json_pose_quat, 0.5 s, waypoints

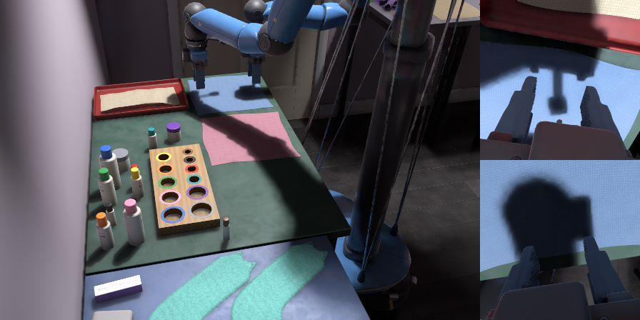R 352 -52 855, 0 0 -100, 59 -81 0, 49. L 506 59 856, 0 0 -100, 58 -81 0, 49. Base. Camera -160 1284 1565, 31 -74 -60, -92 -39 1
{"right": {"position": [0.352, -0.052, 0.855], "rotation": [0.000, -0.951, -0.308, 0.000], "gripper": 0.049}, "left": {"position": [0.506, 0.059, 0.856], "rotation": [0.001, -0.952, -0.307, 0.001], "gripper": 0.049}, "base": [0.000, 0.000, 0.000]}

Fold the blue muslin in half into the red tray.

{"right": {"position": [0.353, -0.050, 0.813], "rotation": [0.003, -0.955, -0.298, -0.001]}, "left": {"position": [0.507, 0.058, 0.814], "rotation": [0.003, -0.955, -0.297, -0.003]}}
